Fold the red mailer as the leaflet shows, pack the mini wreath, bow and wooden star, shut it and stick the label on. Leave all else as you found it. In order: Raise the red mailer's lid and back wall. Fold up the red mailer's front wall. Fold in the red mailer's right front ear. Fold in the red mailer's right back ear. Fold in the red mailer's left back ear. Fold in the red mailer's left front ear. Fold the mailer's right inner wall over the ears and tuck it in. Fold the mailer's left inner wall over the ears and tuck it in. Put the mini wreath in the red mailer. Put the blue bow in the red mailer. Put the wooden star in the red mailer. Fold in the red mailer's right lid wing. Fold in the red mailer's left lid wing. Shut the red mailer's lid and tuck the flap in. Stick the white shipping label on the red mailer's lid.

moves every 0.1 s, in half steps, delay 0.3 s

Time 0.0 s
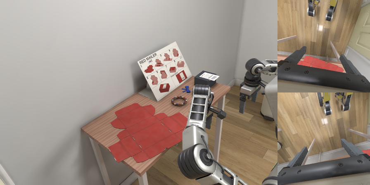C532 R620677464500600500424500435110e690638464 L551676423500600500424500435110e531635355

hold
R500496500 L500496500
R500486500e500486500 L500486500e500486500
R500474500e500472500 L500472500e500472500
R500462500e500462500 L500460500e500462500
R500452500e499458499 L500452500e501458501
R500448500e499456499 L500448500e503456500
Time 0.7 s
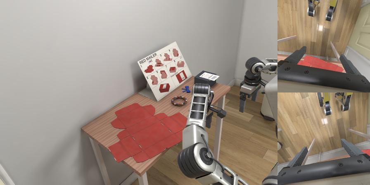C532 R620676464500600500424500435110e690637464 L551675423500600500424500435110e531634355

R500454500e499458499 L500454500e501458501
R500462500e500460500 L500462500e500460500
R500462500e500460500 L500464500e500460500
R500460500e500460500 L500462500e500460500
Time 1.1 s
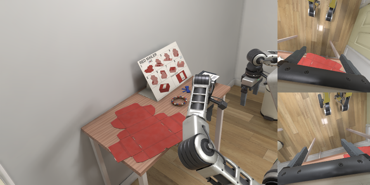C532 R620665464500600500424500435110e690628464 L551664423500600500424500435110e531625355

R500460500e500460500 L500460500e500460500
R500460500e500460500 L500460500e500460500
R500462500e500460500 L500460500e500460500
R500460500e500460500 L500460500e500460500
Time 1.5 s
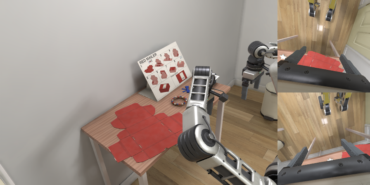C532 R620656464500600500424500435110e690620464 L551655423500600500424500435110e532616355

R500462500e500460500 L500462500e499460499
R500460500e500460500 L500460500e500460500
R500464500e501462501 L500464500e497462500
R500472500e503464503 L500474500e496462499
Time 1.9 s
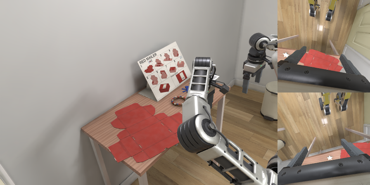C532 R620648464500600500424500435110e690611464 L551647423500600500424500435110e532607355

R500486500e503478503 L500488500e496476499
L500496500
hold
hold
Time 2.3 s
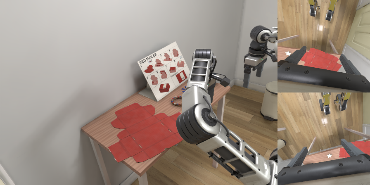C532 R620641464500600500424500435110e690602464 L551640423500600500424500435110e531599355

hold
hold
B504500504
B514500512
B527501523
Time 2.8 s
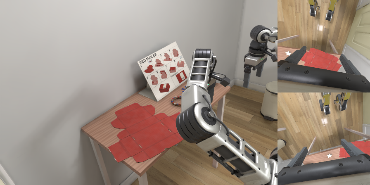C532 R620641464500600500424500435110e690602464 L551640423500600500424500435110e531598355

L494502503 B540501533
R494502503 B550502541
B557502548
B562503553
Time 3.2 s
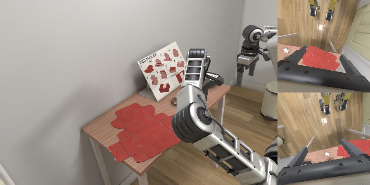C532 R610641469500600500427500431110e683602470 L544640424500600500428500431110e528598355

L499500499 B564503554
B563503553
B559503551
L501500499 B553503546
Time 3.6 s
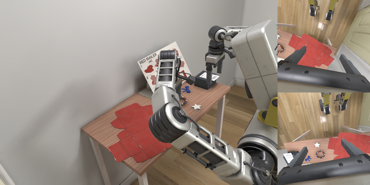C532 R577641483500600500438500421110e651602493 L518640428500600500438500421110e513598358

B545502538
B535501529
B522500519
B509500508
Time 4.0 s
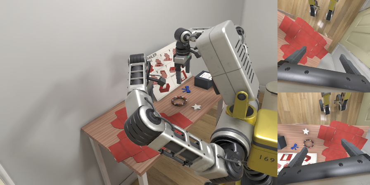C532 R542641491500600500450500413110e613602512 L492640428500600500451500413110e497598357

L504498501 B501500495
R506498500 L504498501 B500500480
B501500465
B502500451
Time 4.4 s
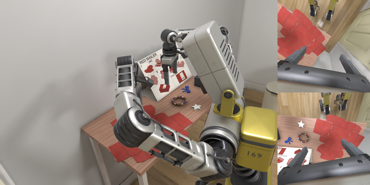C532 R531641492500600500454500411110e596602518 L484640427500600500455500411110e491598357

R501500501 L500500503 B503500440
B503500433
B503500429
B503500428
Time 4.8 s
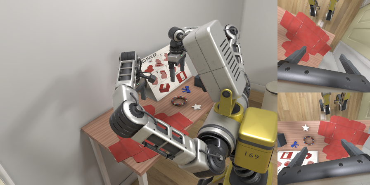C532 R542641498500600500444500417110e607602517 L487640439500600500445500417110e487598366

R501500499 B503500431
B503500437
B502500447
B502500459
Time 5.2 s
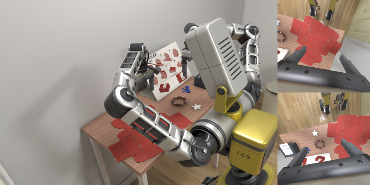C532 R559641504500600500430500429110e629602510 L494640457500600500430500428110e480598388

B501500473
R497500500 L499500499 B501500488
L497500497
hold
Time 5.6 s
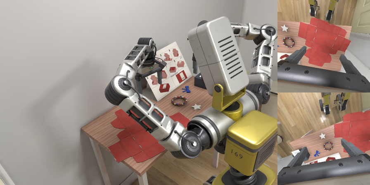C532 R576641507500600500419500442110e645602501 L504640472500600500419500442110e477598405

hold
R500500500
hold
hold
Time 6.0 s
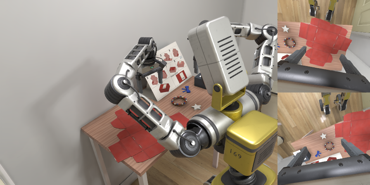C532 R576641508500600500418500443110e646602500 L504640473500600500418500442110e477598407

R471520496509500505497 L478520512500472500500
R444540490516502509494 L456540525500444500500
R437544489518502510500e470498513 L448548528500438500500
R443538492516502512500e470502516 L454542524500444500500
R449536491515502511500 L460538523500448500500
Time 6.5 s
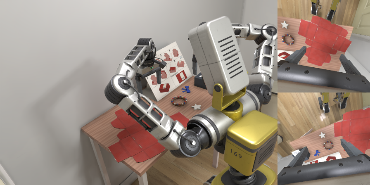C532 R573644507497600504418500443104e645601500 L501643474500600500427500432110e477599407

R449536491515502511496 L459538522500448500500
R447538490515502511500 L459538522501448501500e499506510
R447536490515502511497 L459538522501448501500e501506511
R449536491515500511500 L461536522500448500500e501510514
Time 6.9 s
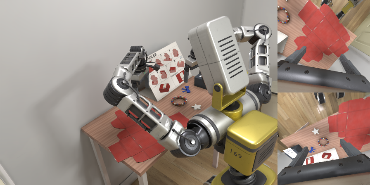C532 R560652505491598516417501445100e638600503 L491652480500600500461500408110e475602410

R449536491516500509500 L460538520500448500500e498514517
R449536491516502509500 L461536522500450500500e499512516
R449534491515502511495 L463536520501450499500
R449534491515502511500 L466536520501448499500
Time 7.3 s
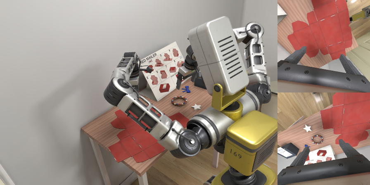C532 R549660503483595527416501445097e629598503 L482660484500600500500500400110e474604412

R449536491515502511500 L466536520500448500500e489528515
R447536493513502509500 L467534519501448501500e488528516
R447534493513500509496 L468534517501448499500
R449534494513500509500e431498478 L470532516501448499500e491528513
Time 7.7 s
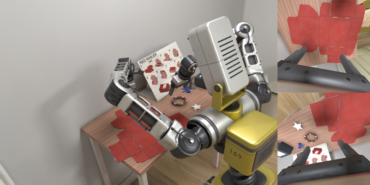C532 R539667501478590537415501447092e617595501 L475667488501600500533500406110e474607416

R449534494515502511500 L471534517501448499500e491532513
R449536494513502509500 L471534517501448499500
R449536497513502509496 L472532516501450499500
R449534497513502509500 L475532515501450499500e495524512
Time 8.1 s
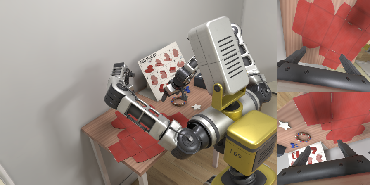C532 R526676499472584547415501448088e602594498 L468675493502600501570500429110e472613420

R449536497512500508500 L477532514503448497500e492528509
R449536500510500507500 L477532514504448498500e493524510
R449536505510500507497 L477532514503448500500
R449536505510500507500e446540492 L478532512501448499500
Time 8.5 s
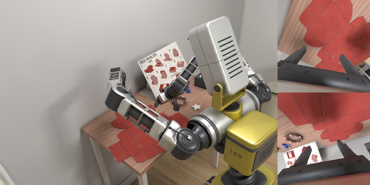C532 R517682499468577555414500449084e587597493 L463681496502600502590499456110e471619423

R449538505509500505500e452556508 L477532514503448497500e493530510
R453538514507500504500e466570526 L477536514503448497500
R454538521e474568525 L478540512503448497500
R454536524501500501500e479568524 L479540514501448499500
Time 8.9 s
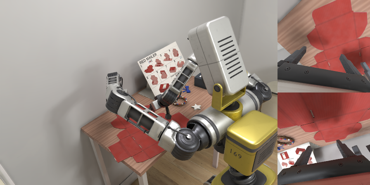C532 R504691499465571561414500450081e574605490 L457689499502600505600498499110e470623426

R454536524501500501500e478566518 L478540512501452499500
R455538526501500501500e482568516 L483552509501464499500
R456536525e484568512 L490558505501478499500
R472524516e492548509 L496540502
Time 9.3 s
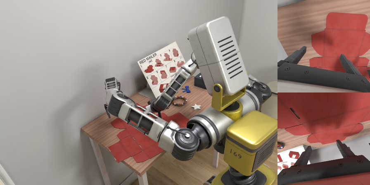C532 R494699503464569563413501450081e568619495 L452698502501600507593496537110e470630428

L499514501501498501500
hold
L500498500500500500500
hold
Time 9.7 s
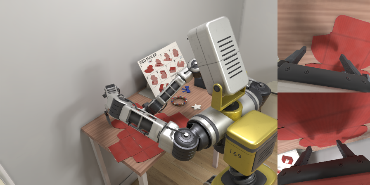C532 R487706508464568563413501450081e564632497 L450707503501600508587495549110e470636431

hold
R499520504 L500504500
R497540506e493538505 L500512500
R499542504499502501500e498544509 L500518503
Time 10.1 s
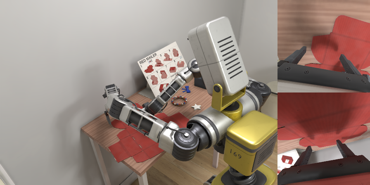C532 R487706508464568563413500450081e565633498 L450707503501600509587495550110e470636431

R500530503e497536506 L499520504
R500528500 L500518503
R500530500 L499512501
R503532497 L499508501500502500500
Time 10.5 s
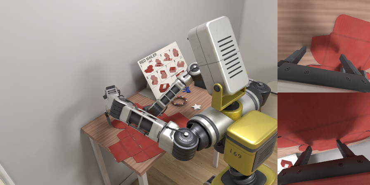C532 R487713509464568563413500451081e564638498 L450710503501600508587495549110e470637431

hold
hold
hold
hold
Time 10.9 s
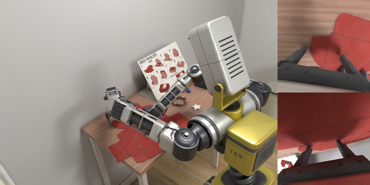C532 R486713509463566566413500451081e564641498 L450712503501600509587495549110e471639432

R503532497493498496500 L497502503
L496504504
hold
R504532496
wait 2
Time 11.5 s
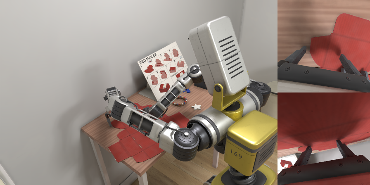C532 R486713509463565566413500451081e563641498 L450712503501600509587495549110e471639432

L499516504
L499528504
L503524506
L506510508500498500500
L510508509
L513506509501500496500
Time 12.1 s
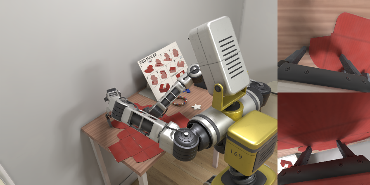C532 R486713509463565566413500451081e563641498 L450715504501600509587495549110e471641433

L512498508504502493500
L507486507504502490500
L507472507506502487500
L512462511508502485500
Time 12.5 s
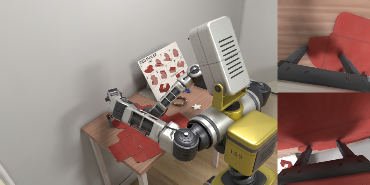C532 R486713509462565566413500451081e563641498 L451715504500600508587496550110e472641434

L519458515508502485500
L522460514506500487500
L506486505503500494500
L486518495497500503500
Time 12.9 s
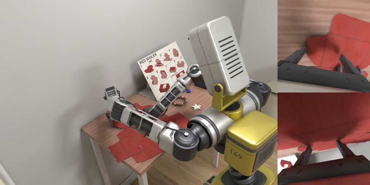C532 R486713509462565566413500451081e563641498 L452710505507599512587488549110e470639432

L477544490496500507500
L481554494496500507500
L497534500500500500500
L510502509505500491500
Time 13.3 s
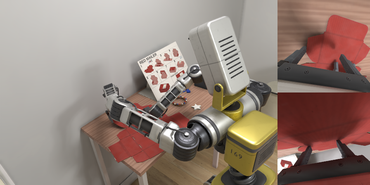C532 R486713509463565566413500451081e564641498 L453706505510599513586485548110e470638431

L513478512508500485500
L515468511509502484500
L521464513509502484500
L523466516509502481500
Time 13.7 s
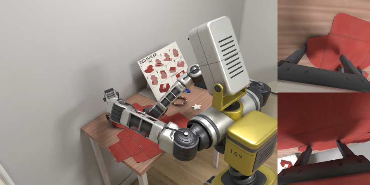C532 R486713509463565566413500451081e563641498 L452712505509599514586485548110e469641431

L528476517508502483500
L526486516509504484460
L512502508508504485500
L487518496506502484460
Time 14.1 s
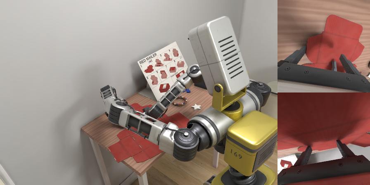C532 R486713509462565566413500451081e563641498 L454704506520596520584473547110e468640429

L464536483504498487460
L454544480502494491460
L468532485501496496484
hold
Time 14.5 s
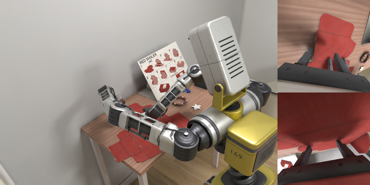C532 R486713509463565566413500451081e564641498 L456703507529592524582463544068e467642428

hold
L497502503500500500478
hold
hold
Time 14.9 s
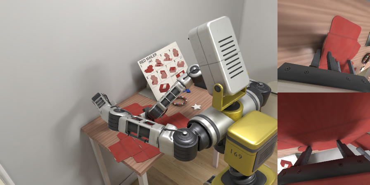C532 R486713509463565566413500451081e564641498 L450709503532591527579459545022e466647427

hold
hold
L497504503
hold
L496506504
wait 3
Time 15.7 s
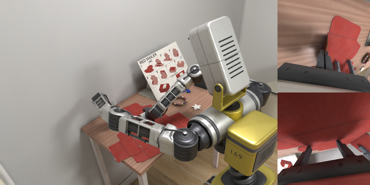C532 R486713509463565566413500451081e563641498 L450709503532591527579459545002e466647427

R503508497
R504484490493496496500 L494506503
R500472455497480497500 L487506496499494501500
R502472408499464499500 L479506484499486501500
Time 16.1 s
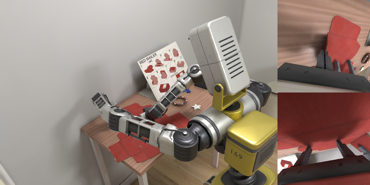C532 R486713509463566565413500451081e563641498 L450709503532591527579458545002e466647427

R518486387499462499500 L469506475499478501500
R534496391500472500500 L462506471499476501500
R551508401500484500500 L460504470499476501500
R561516412500492500500 L462504471499476501500
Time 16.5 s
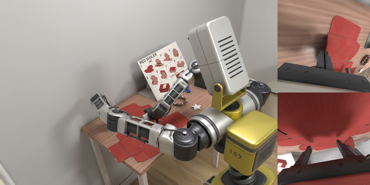C532 R487708496453568556423500436081e565636499 L447709502531590529576458550002e465647425

R556516429 L468504476499480501500
R543516450 L476504481499486501500
R524532473 L485504489499492501500
R508546491
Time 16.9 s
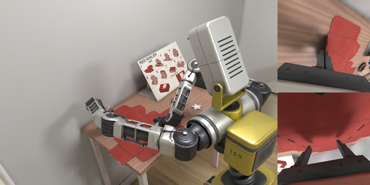C532 R499710475447568551431500428081e564633497 L439709496526591534566458562002e460645417

R500534500
hold
L499506501
hold
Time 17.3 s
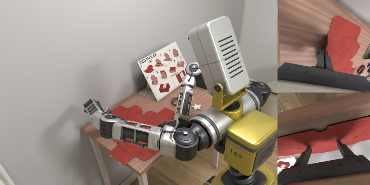C532 R502713470445565552431500428081e561636494 L437709494523591535563458565002e459644414

L497502500500498503500
L500484497512500514500e485470460
L503464494524500524500e479452422
L506446487538502529500e477454394
L513438479548506530500
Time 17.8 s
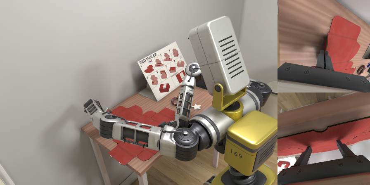C532 R503713470445565553431500428081e560636493 L437709494523591535564458565002e459644413

L521434471554512530500
L532434459561522528500
L540442453561532525500
L539460454548536522500
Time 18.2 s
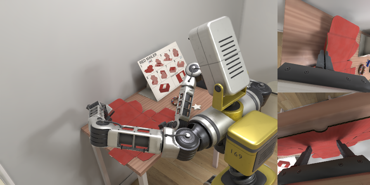C532 R503713470445564553431500428081e560636493 L440699491506581558573456553002e454636392

L533476460534536519500
Re499514501 L531484463527538521500e516548450
L532488462523544526500e516538461
Re500514506 L537492456520552534500e513526471
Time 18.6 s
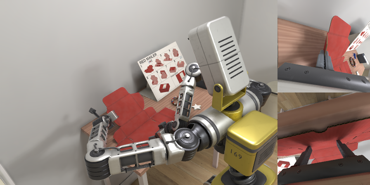C532 R502713470445565553431500428081e560636493 L446687483505548588586453520002e456644366

L540496453519558541500e512514478
L544500448521560551500e509506484
L552508439523562567500
L559516435520560583500
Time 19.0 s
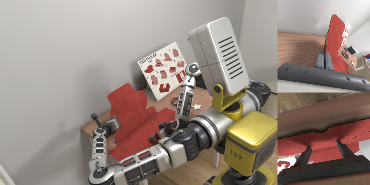C532 R503713470445565553431500428081e560636493 L451683477517528594592462495002e459653356

L558526439515550588500
L551534446510538590500
L547542454509532592500
L542546462507526587500
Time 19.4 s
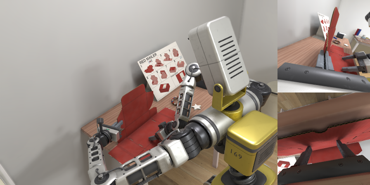C532 R502713470445565553431500428081e560636493 L460682466544517588589502455002e461654352

L534550471502518575500
L516536488491510549500
L484500518466500505500
L453472546444488466500
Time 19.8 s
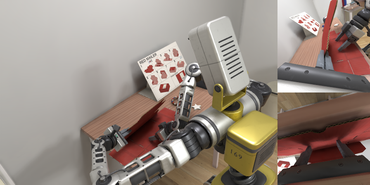C532 R502713470445565553431500428081e560636493 L472688453553534578550562439002e465649345

L437468564439474445500
L431478570439464437500e466534588
L432492573437460438500
L436502571439466442500
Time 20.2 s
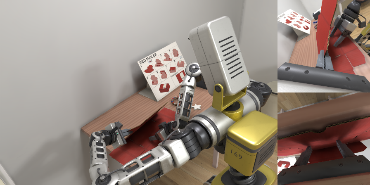C532 R503713470445565553431500428081e560636493 L473688453558546568536560429002e462652351

L444510565444480449500
L451514558454492456523
L470512540472496472500
L488506522487496488500
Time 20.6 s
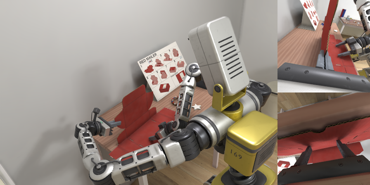C532 R503713470445565553431500428081e560636493 L457683467568538563569497428002e455660371

hold
L496500504
L481496494499500499500
R503532500 L461490484496500496500
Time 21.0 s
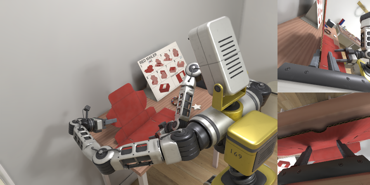C532 R503713470445565553431500428081e560636493 L450685475574535557567466434025e454662388

R503512500 L451486477494500495500
R504490501491502492505 L452486473496500496493
R507480504480522495500 L478494461508508521500
R513478504467546500500 L510502450523520553500
